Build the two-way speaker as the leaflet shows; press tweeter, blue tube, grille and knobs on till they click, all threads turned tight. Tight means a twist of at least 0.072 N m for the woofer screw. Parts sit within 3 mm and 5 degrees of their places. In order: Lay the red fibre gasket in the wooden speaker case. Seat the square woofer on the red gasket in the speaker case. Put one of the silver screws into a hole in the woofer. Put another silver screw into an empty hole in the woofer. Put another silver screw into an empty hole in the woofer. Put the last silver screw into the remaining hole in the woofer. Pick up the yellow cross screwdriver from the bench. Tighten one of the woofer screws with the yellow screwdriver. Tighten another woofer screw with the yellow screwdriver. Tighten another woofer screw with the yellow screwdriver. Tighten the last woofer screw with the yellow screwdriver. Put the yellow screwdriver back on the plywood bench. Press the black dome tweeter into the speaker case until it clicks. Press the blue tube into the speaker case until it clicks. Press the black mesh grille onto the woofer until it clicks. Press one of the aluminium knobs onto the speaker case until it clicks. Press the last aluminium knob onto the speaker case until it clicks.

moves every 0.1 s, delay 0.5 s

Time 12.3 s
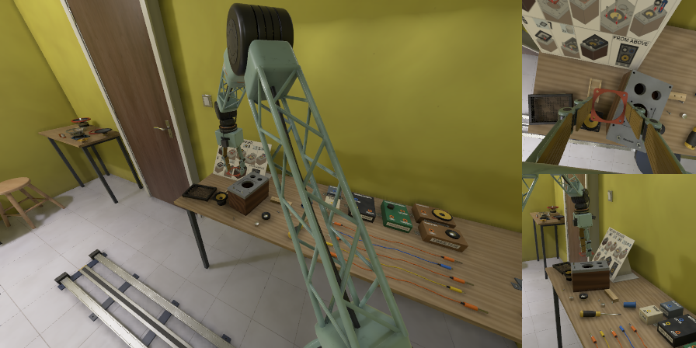C532 R463631464504600505590498457081e497491365 E476532

R500507500
hold
hold
hold
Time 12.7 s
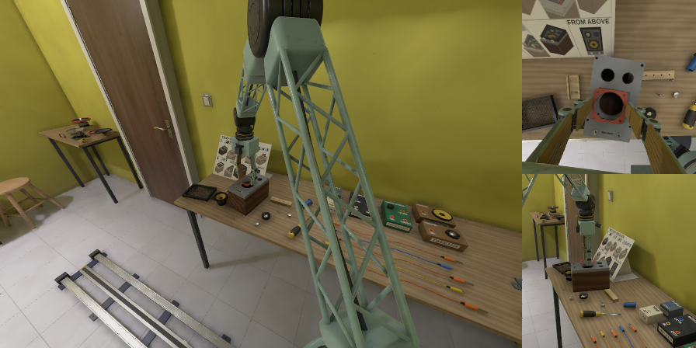C532 R479637452498600501581502441081e508483360 E476532

hold
hold
hold
R500501500500501500500
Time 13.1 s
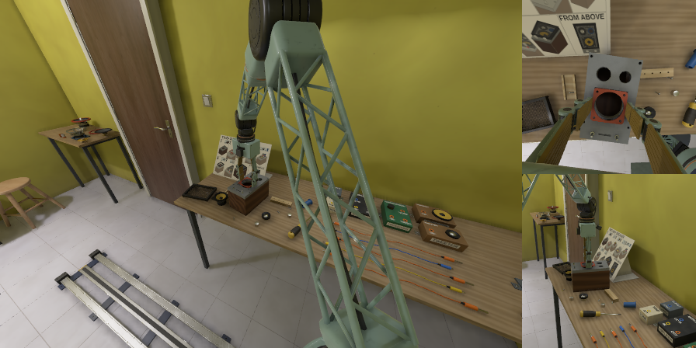C532 R479639451499600499580500440081e509484362 E476532

R500503500
R500504500
R500504500
R500500500
R500500500500500500500
hold
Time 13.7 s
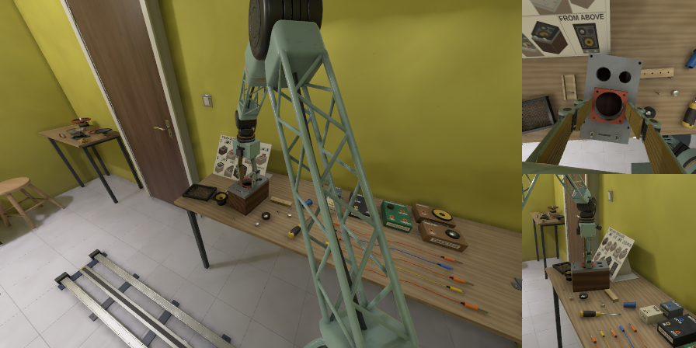C532 R479639451499600499580500440081e509484362 E476532

hold
hold
hold
R499500500500500500514
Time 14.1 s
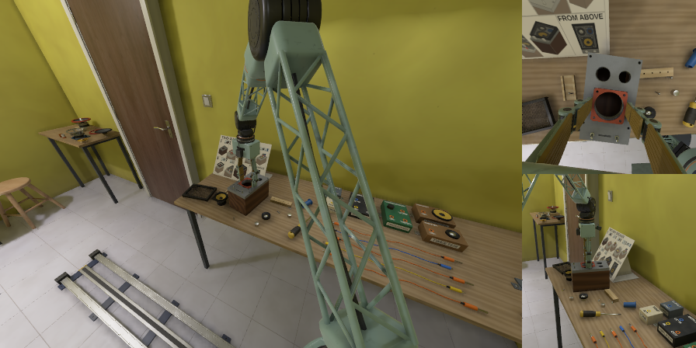C532 R479640451500600499580500440081e508484362 E476532

hold
hold
hold
hold
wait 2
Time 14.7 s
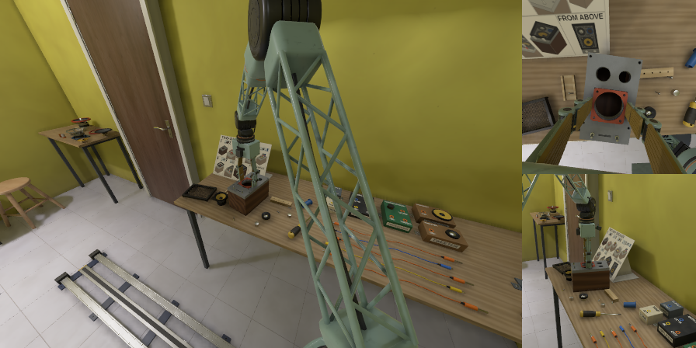C532 R479640451500600499580500439081e508484362 E476532

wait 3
R500490500
R498481500501498500503
R489481500501487500500
R478489501501476500500
R472493502501470498500
R472492501502468497500
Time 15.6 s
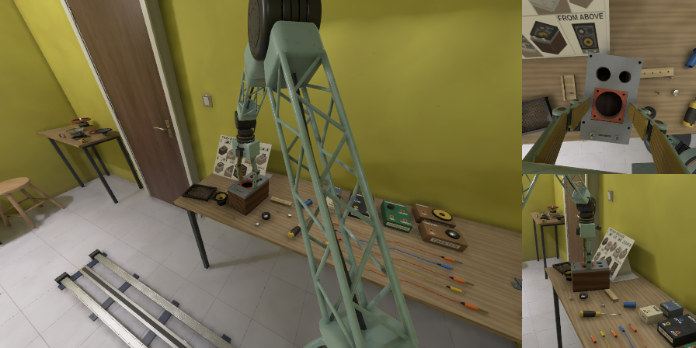C532 R479640451500600499580500439096e508484362 E476532

R473495501502468497500
R475496501502468497500
R474498503502468497500
R474500503502469497500
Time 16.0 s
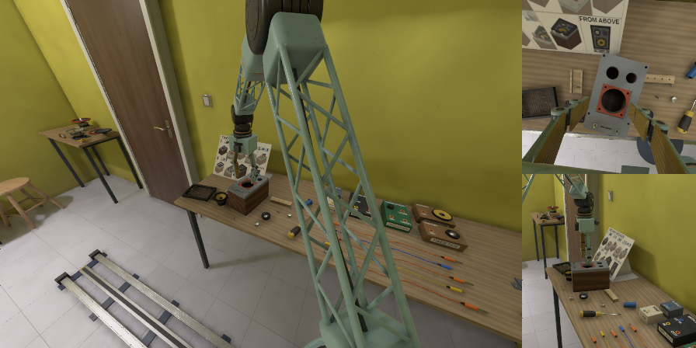C532 R474633451499600501590501456099e507482358 E476532

R474502504503469496500
R474504505504469497500
R473514502502471499500
R474527498499473501500
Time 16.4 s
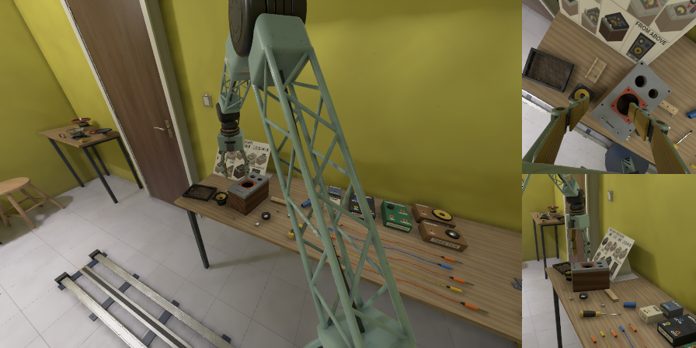C532 R462630452503600504600496504099e499483356 E476532

R478542493495477503500
R484551489492481504500
R488546491493483503500
R491532494496485501500
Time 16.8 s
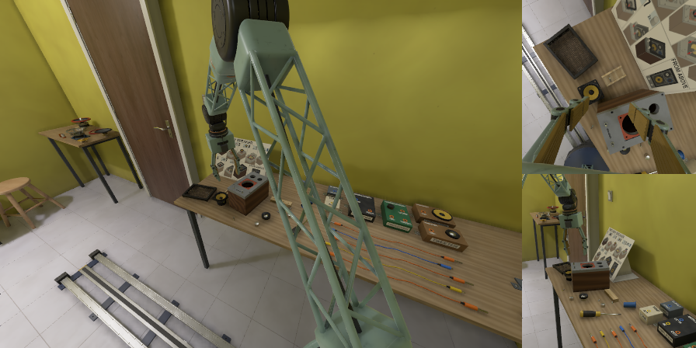C532 R451631454506599510585490551099e492485356 E476532

R496515497498491501500
R499505499
hold
hold
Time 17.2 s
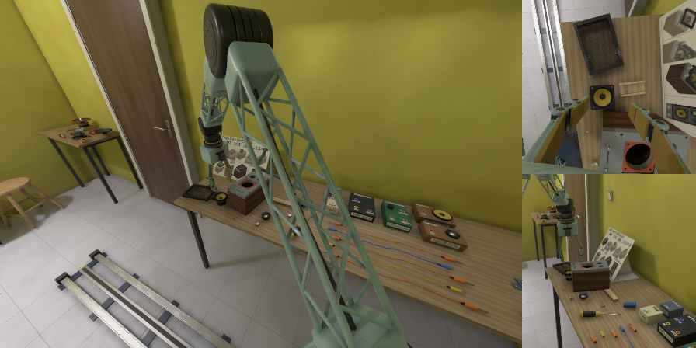C532 R441647451501600504561496579099e485494363 E476532

hold
R500500500
hold
hold
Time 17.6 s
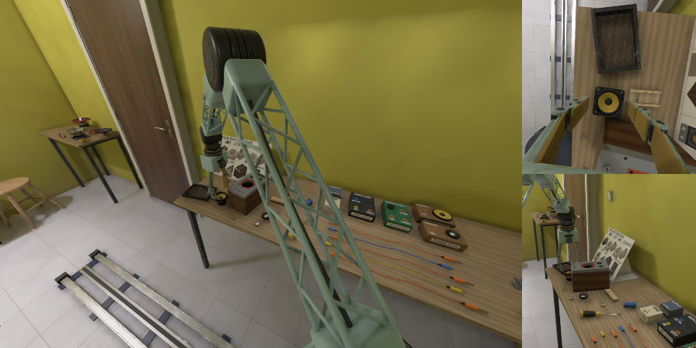C532 R438656449501600500549500587099e482500367 E476532

R500508500
R499516500
R499520500
R500516500
R500509500
R500503499500501500477
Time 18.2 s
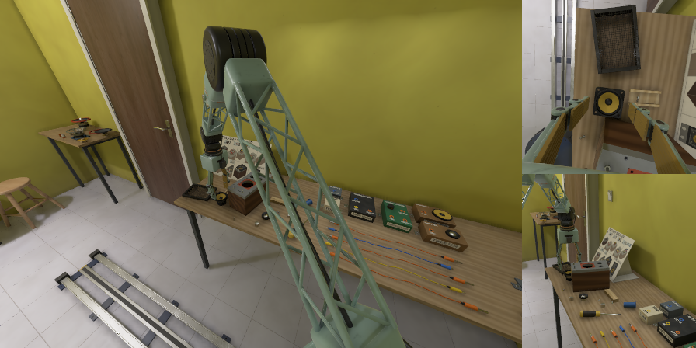C532 R438656449500600500549500587099e483499367 E476532

R500499499
R500499500
hold
R500499500
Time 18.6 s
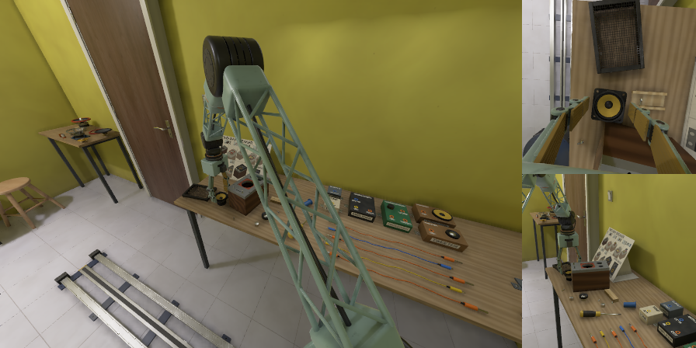C532 R438663449500600500549500587099e481503370 E476532

hold
hold
hold
hold
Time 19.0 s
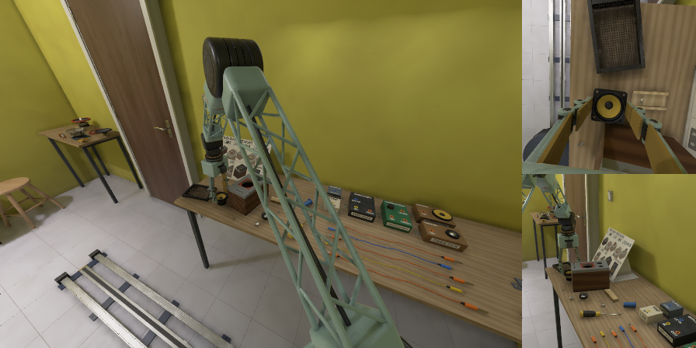C532 R438664449500600500550500587082e481504370 E476532

R500498500
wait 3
R500489500
R500476501
R499458502500501502500
R498447504501502503500
R501439504501503503500
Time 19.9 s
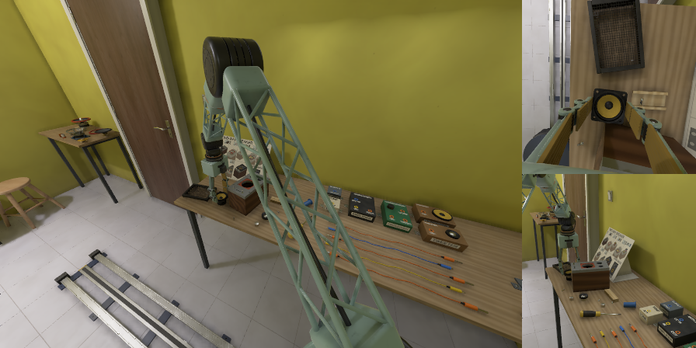C532 R438664449500600500550500587082e481503370 E476532

R505439503501503503500
R512441504503500501500
R520445505505498499500
R536465502502502498500
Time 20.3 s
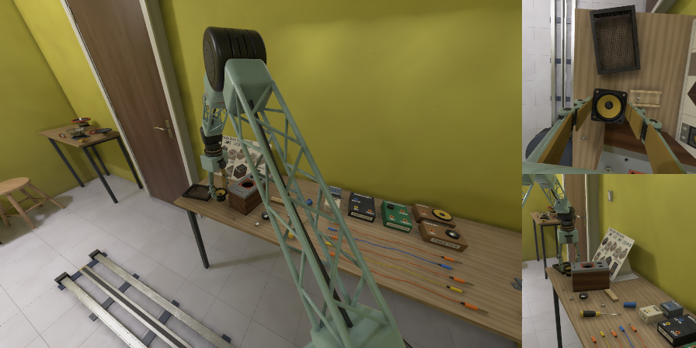C532 R438654450499600500551500586082e484498366 E476532

R552489499498507499500
R559509499495508499500
R558516498495505497500
R552519500496503495500
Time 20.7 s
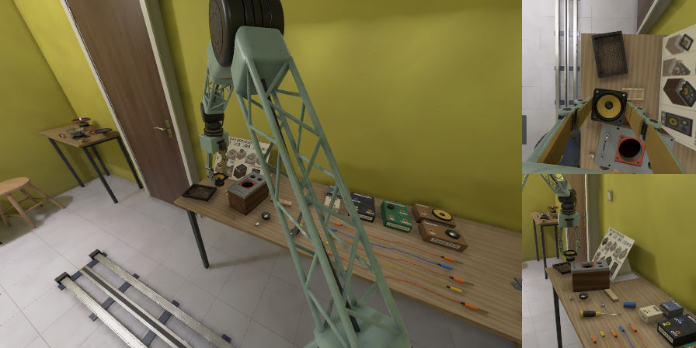C532 R440627451495600504553499585082e491485356 E476532

R544517499497502495500
R525520500
R507523500
R499526500
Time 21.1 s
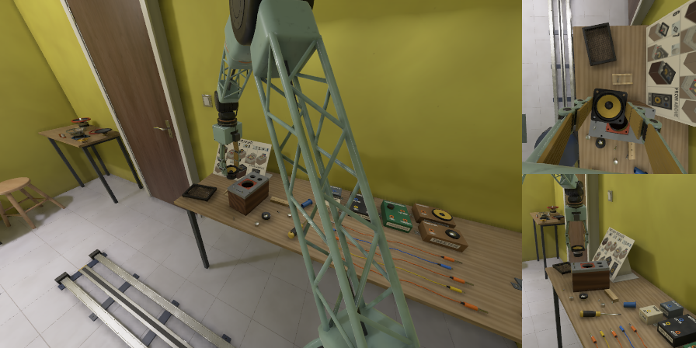C532 R460620452496600504559499581082e503479353 E476532

R499523499
R499513500
R500503500500500500500
hold
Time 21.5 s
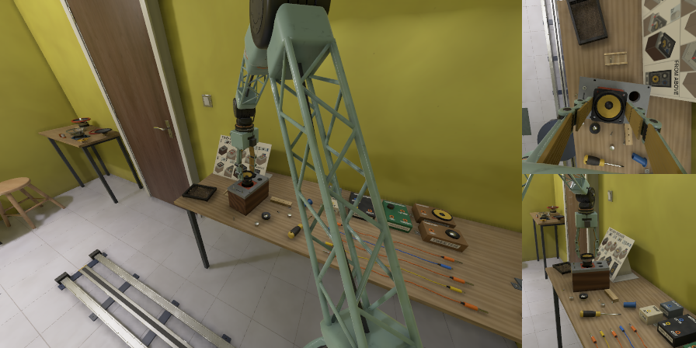C532 R479628451499600500561501579082e510480357 E476532

hold
hold
hold
hold
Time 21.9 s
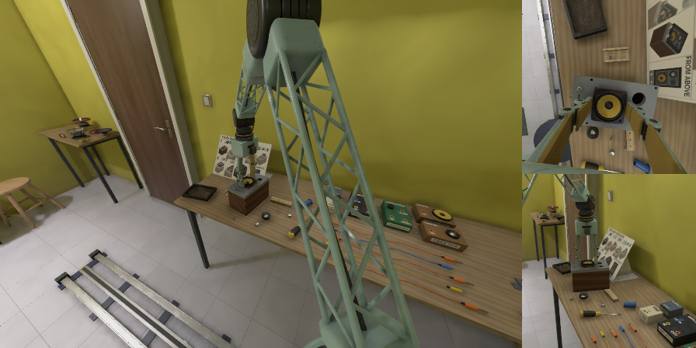C532 R479637451501600500561500579082e508484360 E476532

hold
hold
R500500500
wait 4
R500501500
R500502500
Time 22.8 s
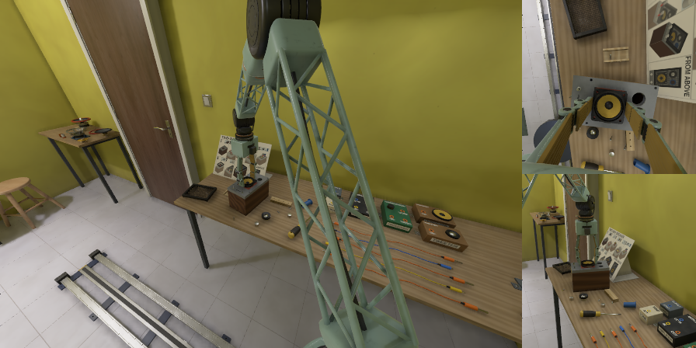C532 R479637451501600499561500579082e508484361 E476532

R500503500
R500504500
R500504500
R500504499
R500503499
R500505500
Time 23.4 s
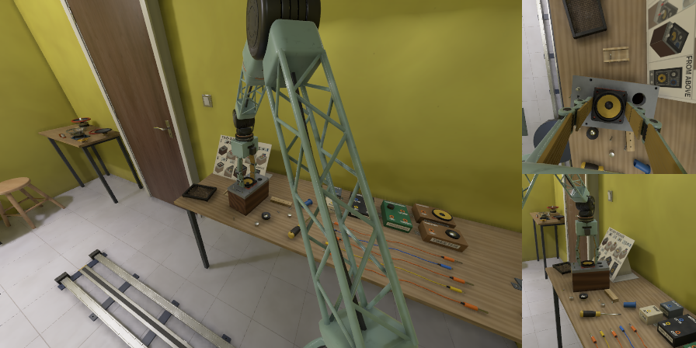C532 R479638451501600499561500579082e508484361 E476532

R500500500500500500500
R498500499
hold
R499501500497500502500
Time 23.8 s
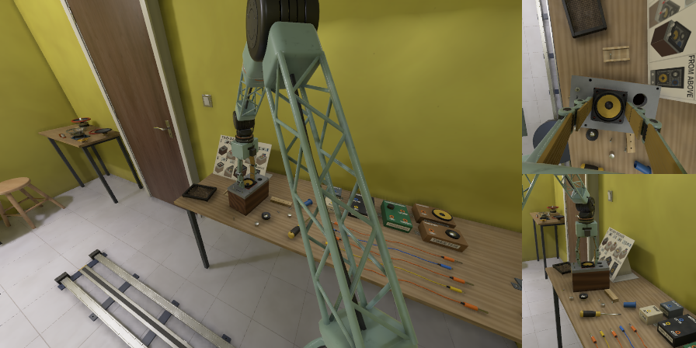C532 R479640451501600500561500579082e507485362 E476532

hold
R499500499
R499499499
R499497499
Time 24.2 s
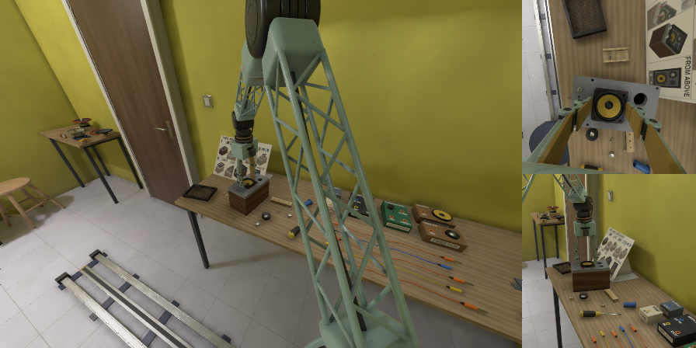C532 R479639451502600502561497579081e507484361 E476532

R498497499500500500500
R498498498500499499500
R498498498
hold
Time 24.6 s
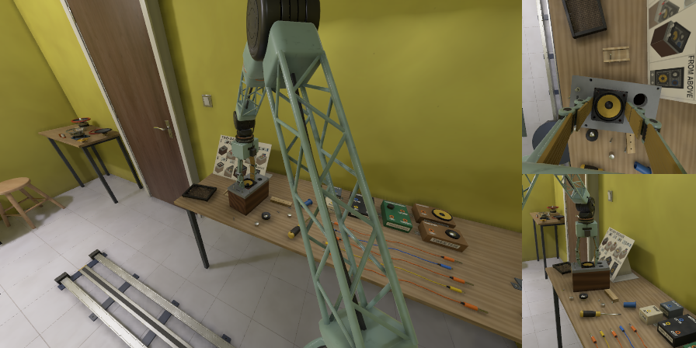C532 R479640451501600500561500579081e508484362 E476532

R498500498
R498503498
R500499500500500500500
R499499499
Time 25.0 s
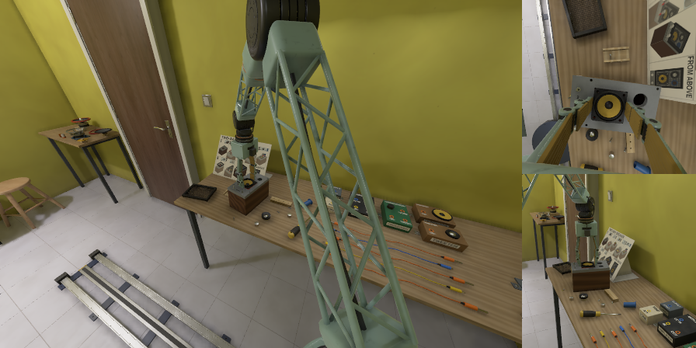C532 R479639451502600500561499580081e507484361 E476532

hold
hold
hold
hold
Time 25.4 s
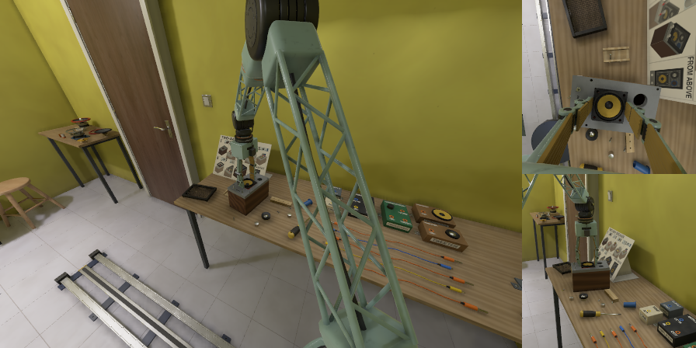C532 R478639451502600501560499580080e507484361 E476532

R500499500500500500500
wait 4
R500500500500500500514
hold
hold
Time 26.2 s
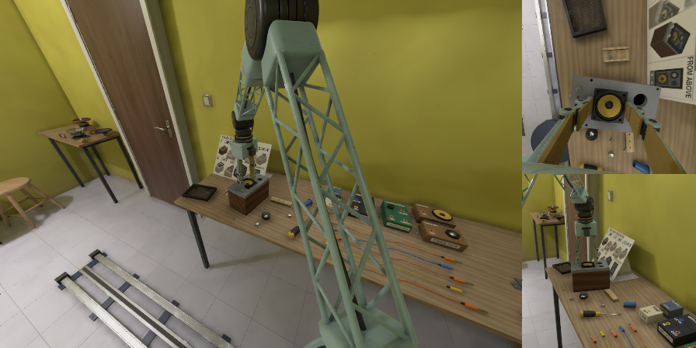C532 R478639451502600500561498580080e507484361 E476532

hold
hold
hold
hold
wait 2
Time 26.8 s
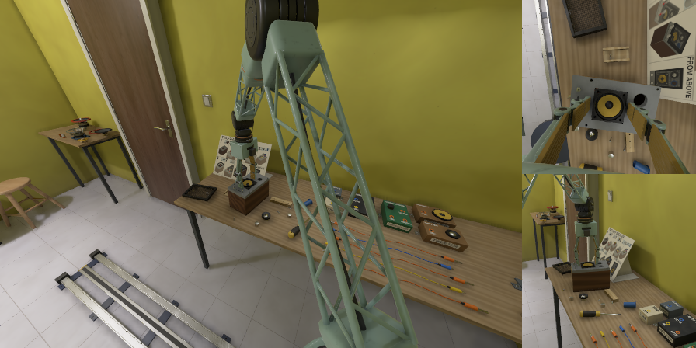C532 R478639451502600500561498580094e507484361 E476532

hold
R499490499
R502481497499499501460
R519476487499500501460
R539481477499502501460
R550486471500504502460
R553497473500505502460
R548518477500508501469
R542537481499511501500
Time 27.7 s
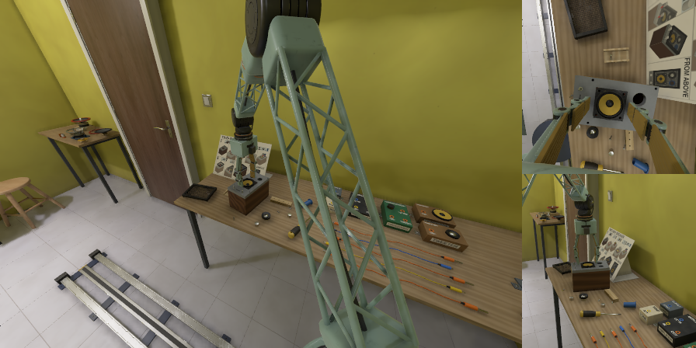C532 R479635451502600500560499580094e508482359 E476532

R536549483498511500500
R534552484499509498500
R530552484499507497500
R527551484499505497500
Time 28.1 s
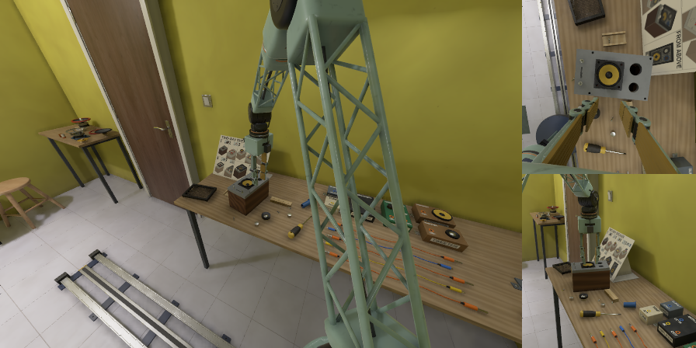C532 R498630440499600501564500577047e520472349 E476532

R521543486500503498500
R515531488500502498500
R508516493
hold
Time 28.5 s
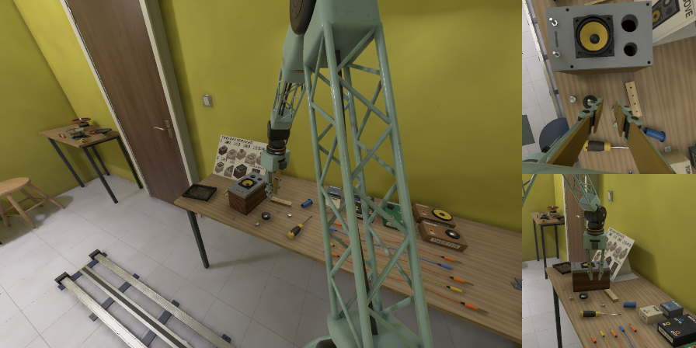C532 R515649432497600501575502566030e528475354 E476532

hold
hold
hold
R499504500500506500486
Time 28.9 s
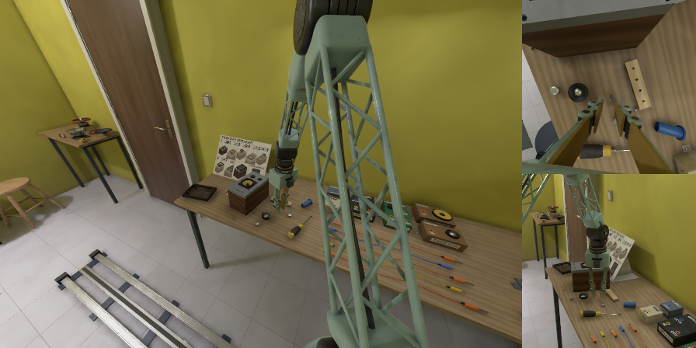C532 R525668425499600500579501561030e532482364 E476532

R498509500500511500500
R499514499500509500500
R499515499500505500500
R500510500
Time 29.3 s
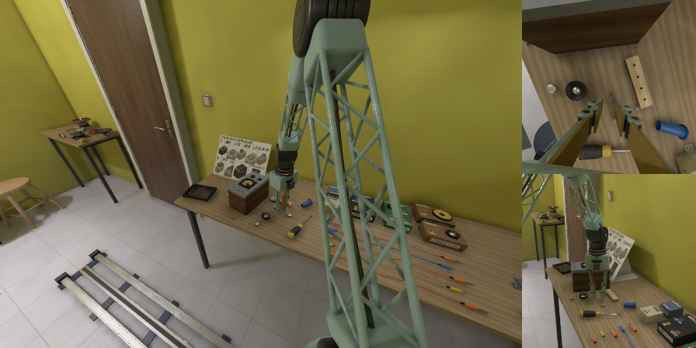C532 R526669425500600500579500561030e531483365 E476532

hold
R500501500500500500492
R500501500500500500484
hold
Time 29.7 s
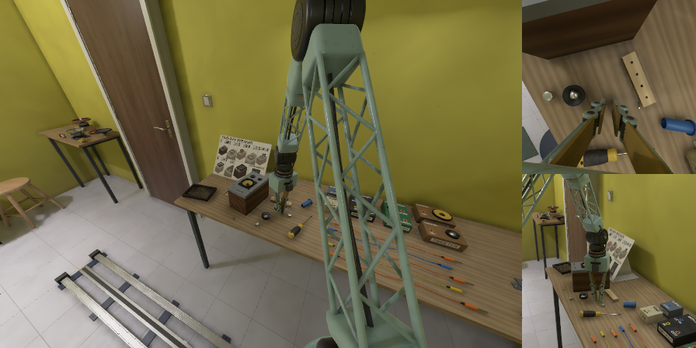C532 R525672425500600500585500552016e531485367 E476532

R500501500
hold
hold
hold
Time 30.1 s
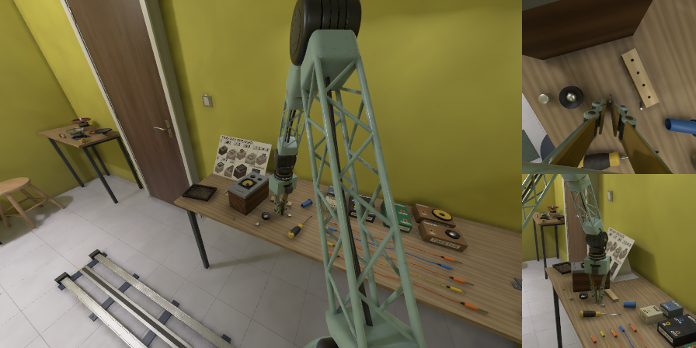C532 R525675425500600500586500550008e531487369 E476532

hold
R500490500
R499479501500502500500
R494475501497512503500
R490478503494522507500
R487478504491526510500
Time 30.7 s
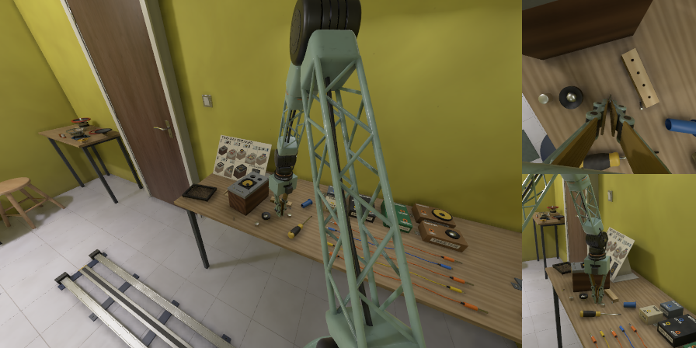C532 R525675425500600500586500551007e531487369 E476532

R486476504490527511500
R486475505489528512500
R485474505488527514500
R485474505487526515500
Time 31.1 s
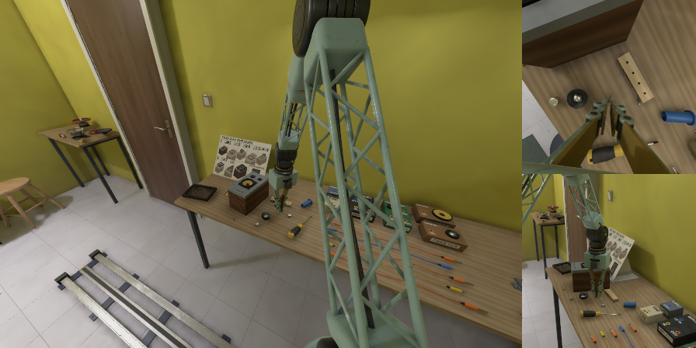C532 R524667425497600498592503539007e531483364 E476532

R484475505486525515500
R484474505485524516500
R483474505483523517500
R483475506482521518500
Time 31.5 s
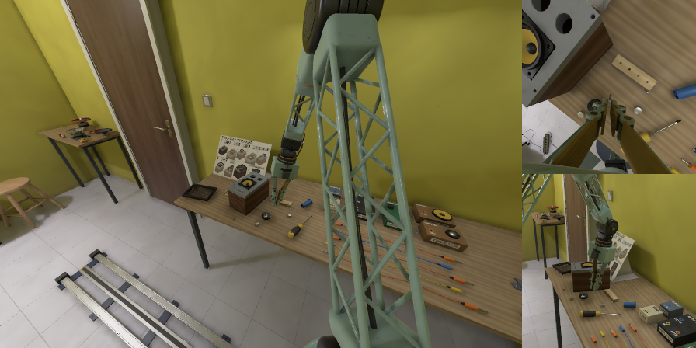C532 R517656427480597488598520497007e536481363 E476532

R482476507481520519500
R481477507479519519500
R480480509478517520500
R479485510478515520500
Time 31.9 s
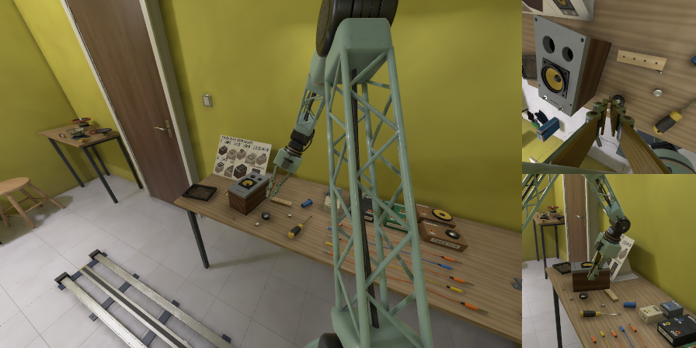C532 R510644429456588481584533457007e544483365 E476532

R478490511477514520500
R476497512475514520500
R475503514475512520500
R476509515477510518500
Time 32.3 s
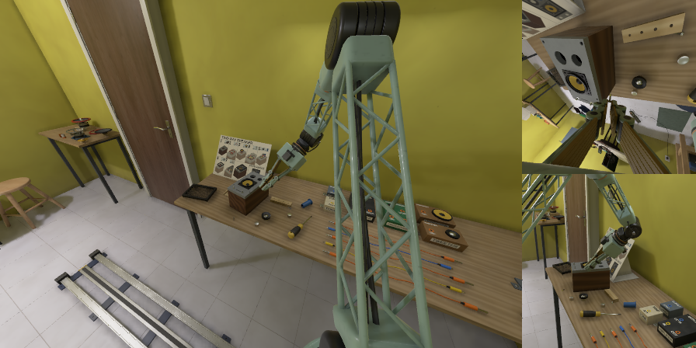C532 R502634432430568475558532425007e552489371 E476532

R479512514481508515500
R487511508489505509500
R496509502496503504500
hold
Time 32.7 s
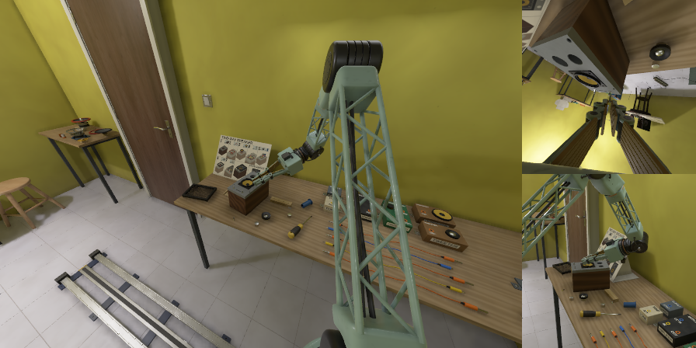C532 R492630437412538473535514407007e557503384 E476532

hold
R500500500
hold
hold
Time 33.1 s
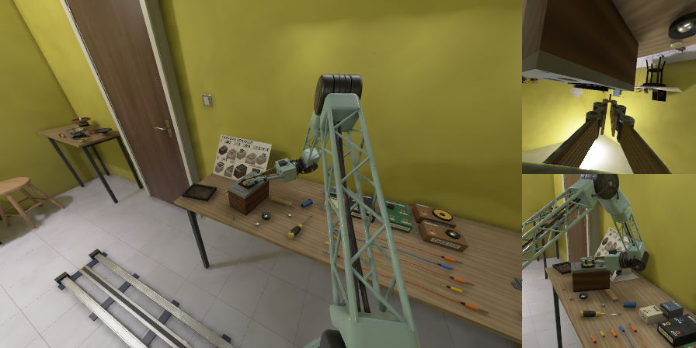C532 R484634441405516474526498404007e557522397 E476533

hold
R500501500
R501502500
R501503501
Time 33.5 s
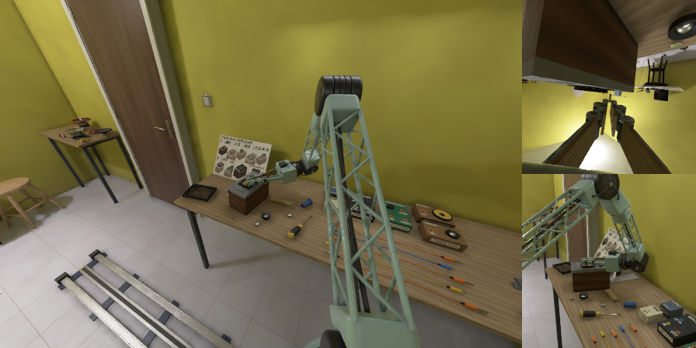C532 R484635441404516475525497403007e558523398 E476532

R500504501
R500504500
R500504500
R500504500
R500504500
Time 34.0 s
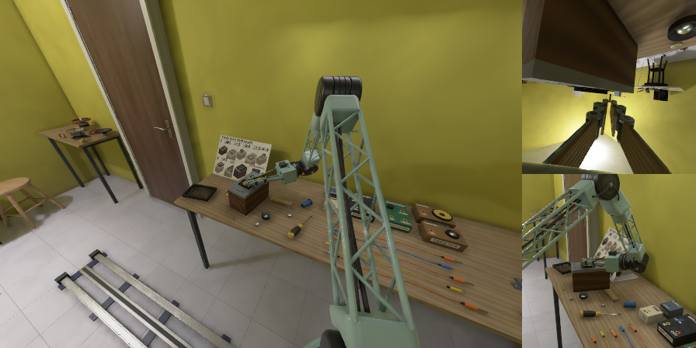C532 R485636441404516475525497403007e558523398 E476532

hold
R500501500
hold
hold
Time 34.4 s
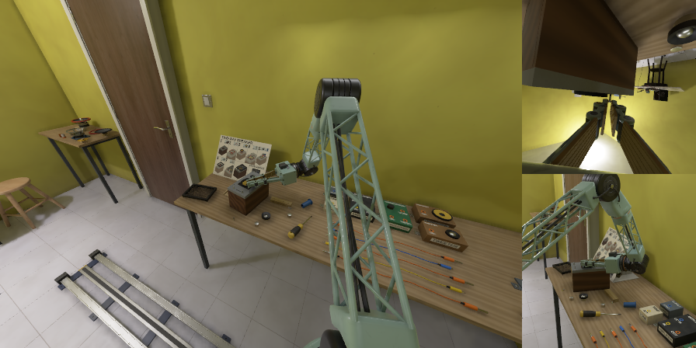C532 R485637441404516475525498403007e558525399 E476532

R500501500500500500511
hold
hold
hold
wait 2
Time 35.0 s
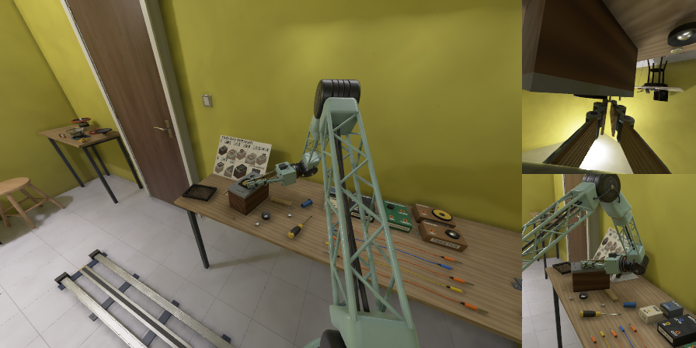C532 R485638441404516475525498403007e558525399 E476532

R500496500
R500490500
R507485498507498496511
R519483496518496491500
R528484495526493487500
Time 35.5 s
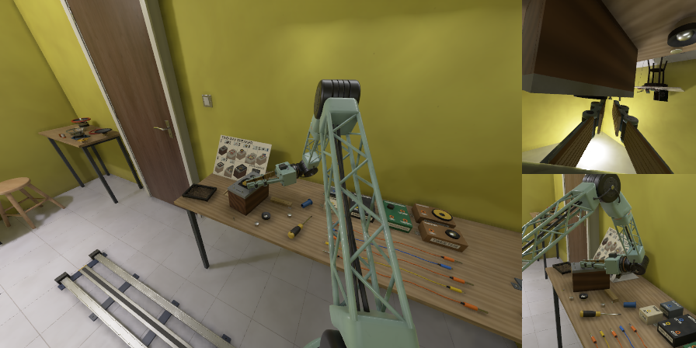C532 R485638441404515475525498403019e558526399 E476532

R531491495528490484500
R531498495528488482500
R531503496527487482500
R530509498526485482500
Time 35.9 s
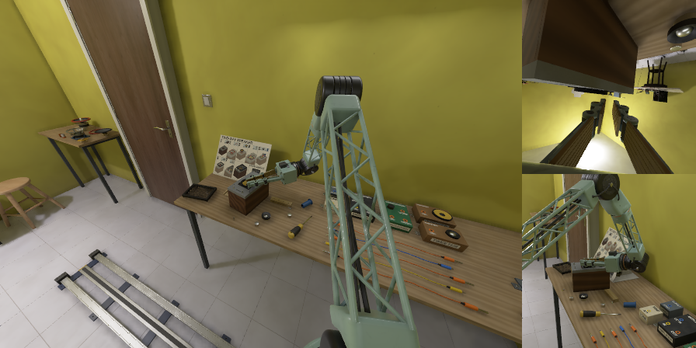C532 R486635441405518475526501403018e558521396 E476532

R530514498524482481500
R530518498523480480500
R530521499522479480500
R529523499521478481500
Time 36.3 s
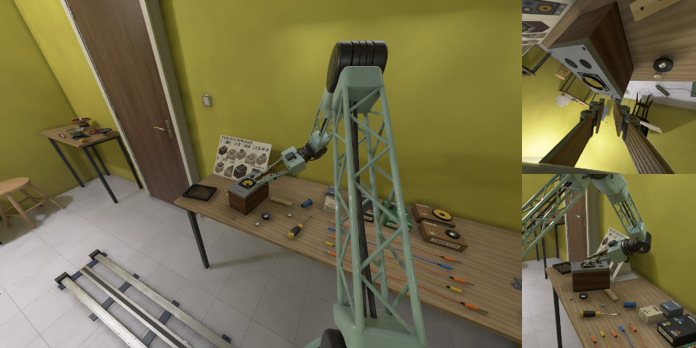C532 R499630439415547477541532415030e559501382 E476532

R528525499519476482500
R528526499517474482500
R528527498516473482500
R526527498515472482500
